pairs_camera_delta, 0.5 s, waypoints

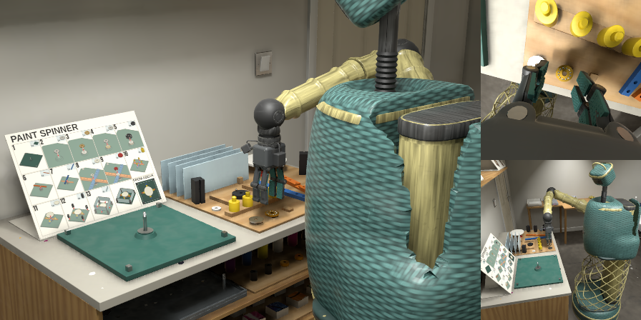R 79 96 1909, 0 96 29, 71 -20 67, 54. Base. Camera 731, -1 -96 -29

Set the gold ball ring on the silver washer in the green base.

position x=+11 y=+9 z=+8 rotation rx=-0.2 ry=+0.2 rz=-0.6 | base forward=+0 left=+0 turn_left=+0.0
